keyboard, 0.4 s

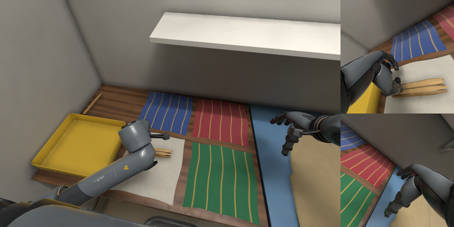R 370 441 268, 0 100 0, 21 0 98, 96, tips 17 -13 122, 29 106 123, 6 107 125, -18 107 121. L -98 560 329, 3 100 0, 19 -1 -98, 10, tips 17 -28 107, 26 -65 109, 6 -44 75, -13 -40 67. Base. Head 11 50. Camera 627, 0 77 64, 100 0 0

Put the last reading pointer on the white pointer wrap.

L> r1 w1
